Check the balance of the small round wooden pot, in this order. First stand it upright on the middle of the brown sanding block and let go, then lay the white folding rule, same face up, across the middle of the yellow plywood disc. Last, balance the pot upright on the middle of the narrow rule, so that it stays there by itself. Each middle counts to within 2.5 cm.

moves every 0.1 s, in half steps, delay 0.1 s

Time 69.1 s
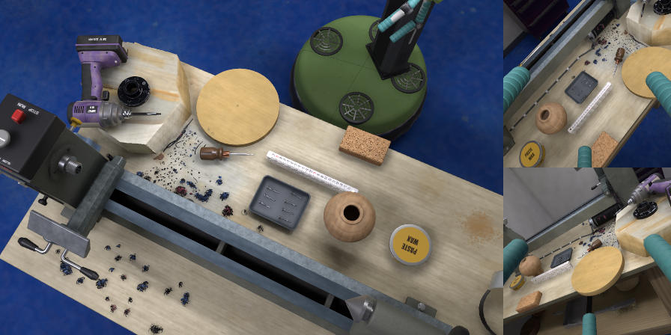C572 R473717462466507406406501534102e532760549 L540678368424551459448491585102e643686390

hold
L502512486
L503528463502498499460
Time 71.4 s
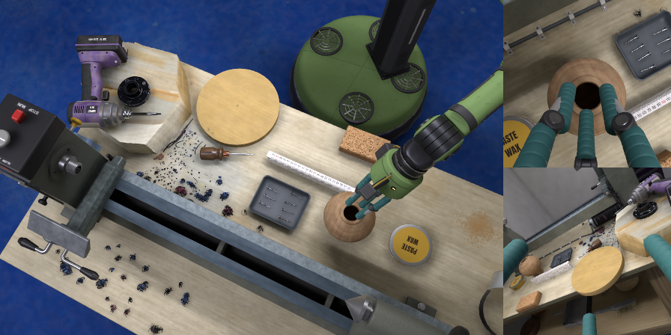C572 R473717462466507406406501534102e532760549 L538742302451581467418471549025e616686368

hold
hold
L493514498498500501500
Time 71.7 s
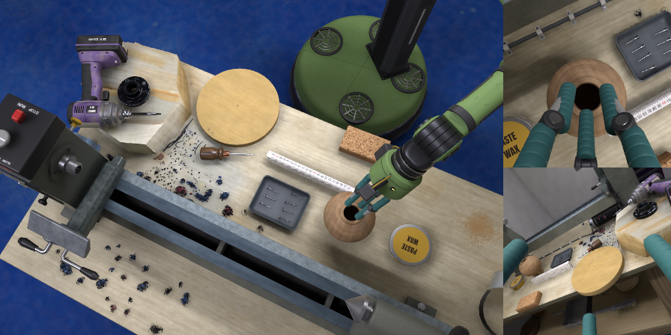C572 R473717462466507406406501534102e532760549 L538742302451581467418471549025e616686369

L485530494498500504500
L479546488496500505500
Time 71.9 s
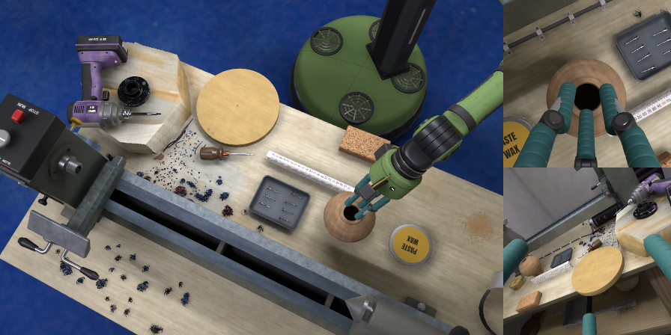C572 R473717462466507406406501534102e532760549 L537744302451581467418471550025e615686368

L476548485494500509500
L476544485491500514500
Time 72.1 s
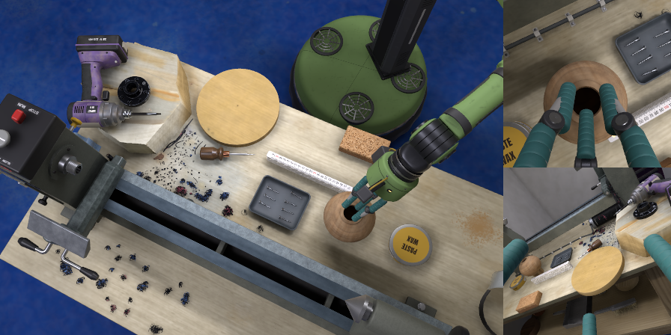C572 R473717462466507406406501534102e532760549 L535748301449579466419469550025e613686367

L480538487487500520500
L486528491484500525500
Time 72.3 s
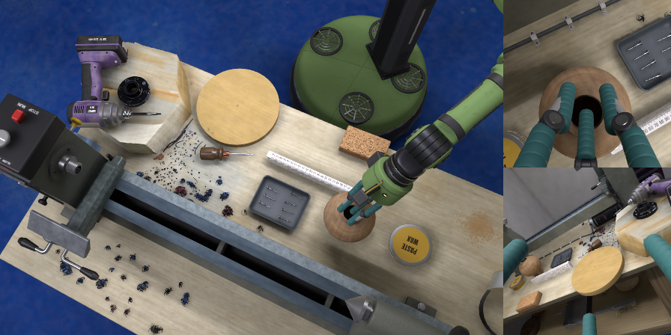C572 R473717462466507406406501534102e532760549 L533751300446576464420467551025e612687367

L491518494482500526494
L495510496482500526500
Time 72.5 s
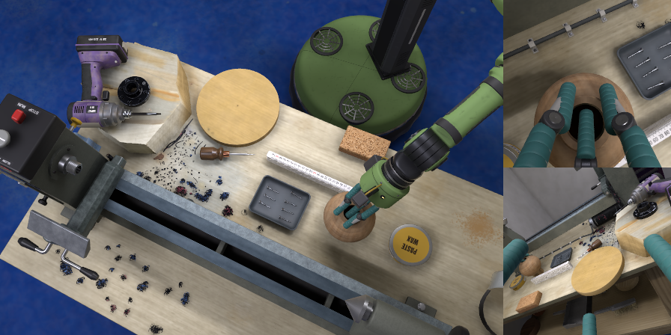C572 R473717462466507406406501534102e532760549 L533753299442571461422465552025e613687367

L499504498484498522500
L502502499489498516500
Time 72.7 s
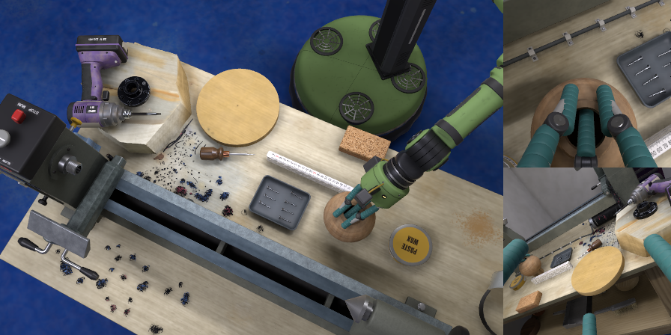C572 R473717462466507406406501534102e532760549 L532754299437565458425462554020e614688368

L502500499494500509480
hold
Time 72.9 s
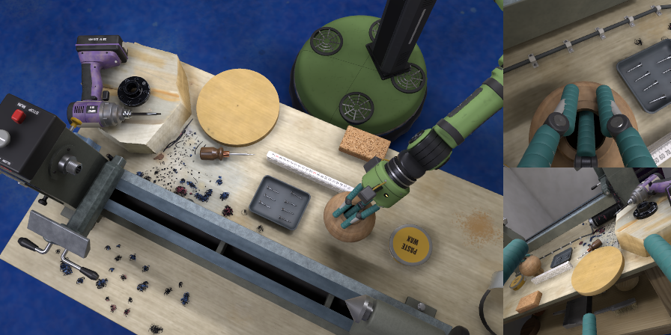C572 R473717462466507406406501534102e532760549 L532753299434561455426460555016e615688368

L500500500
hold
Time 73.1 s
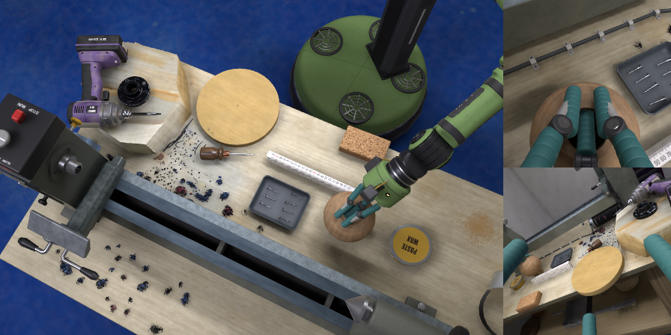C572 R473717462466507406406501534102e532760549 L532753299433560455427460555014e615688368

hold
hold
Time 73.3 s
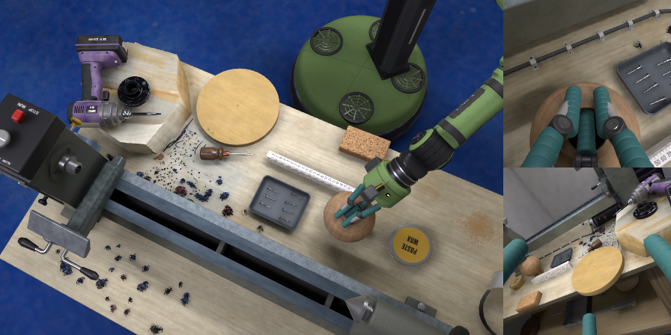C572 R473717462466507406406501534102e532760549 L532753299433560456427460555014e615688368

L500498500
L500496500
L500490500
L500470500e512496506
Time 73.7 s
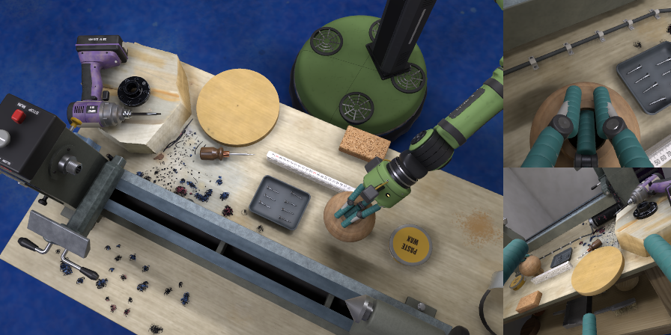C572 R473717462466507406406501534102e532760549 L532753299433560456427460555014e615688368

L500444503e522492509
L504420515e538488517
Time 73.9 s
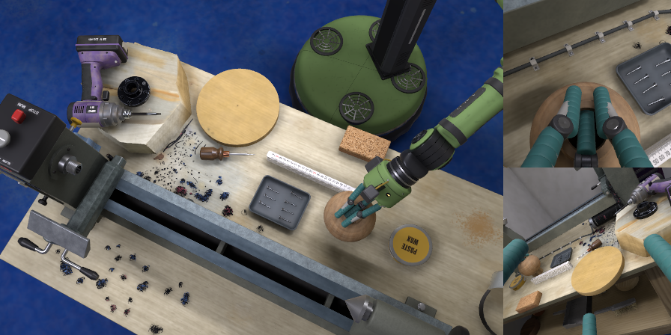C572 R473717461466507406406501534102e532760549 L532750299433560456427460555014e616688369

L509408526
L509428526
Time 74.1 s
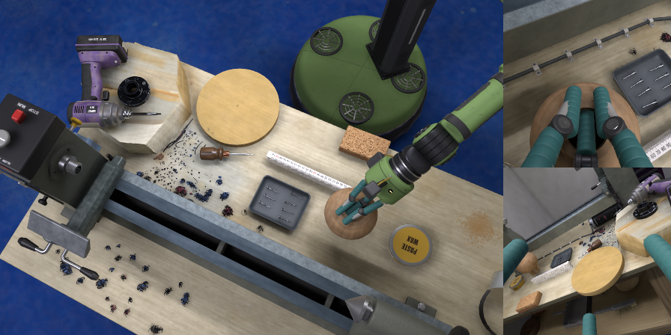C572 R473717462466507406406501534102e532759549 L533741301434560456427460555014e620686370

hold
hold
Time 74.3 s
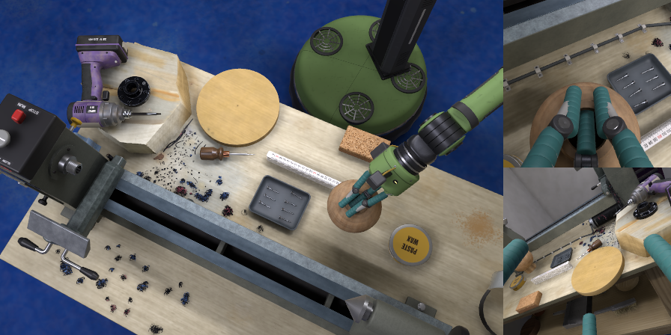C572 R473717462466507406406501534102e532759549 L534738302434560456427460555014e622685372

hold
hold
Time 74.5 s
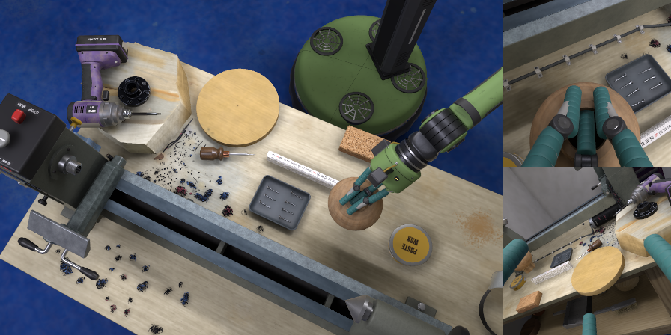C572 R473717462466507406406501534102e532759549 L533738302433560456427460555014e622685372

hold
L508498531500506500500
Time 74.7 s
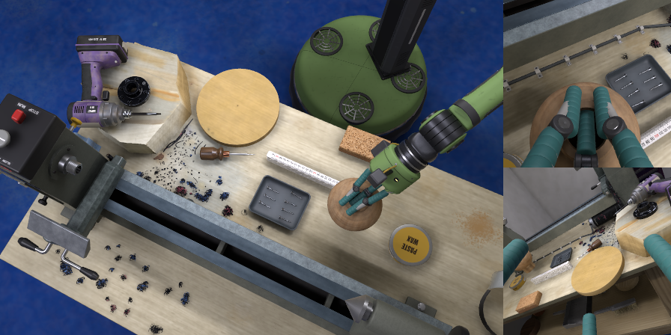C572 R473717462466507406406501534102e532759549 L533738302433560456427460555014e622685372

L515498561500514500500
L524500596500526500500
